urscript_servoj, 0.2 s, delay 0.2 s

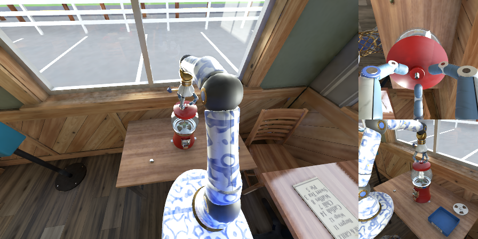R joints -4 26 1 81 0 73 35, 559 39 392, -1 0 -100, 86 -50 -1, 45, tips 0 -31 132, 27 15 132, -27 16 132. Torso joints 581. Base. Head -7 49. Camera 18 142 883, 66 -8 -75, -12 -99 0
servoj([-0.0649, 0.4602, 0.0151, 1.4194, -0.0032, 1.2682, 0.6075])
rq_move(174)
set_thumb([0.000, -0.031, 0.132])
set_index([0.027, 0.015, 0.132])
set_middle([-0.027, 0.016, 0.132])
set_torso([0.581])
set_base([0.000, 0.000, 0.0000])
set_head([-0.1215, 0.8486])

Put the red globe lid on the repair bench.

servoj([-0.0641, 0.4603, 0.0151, 1.4345, -0.0030, 1.2521, 0.6059])
set_middle([-0.027, 0.015, 0.132])
set_base([0.000, 0.000, 0.0001])
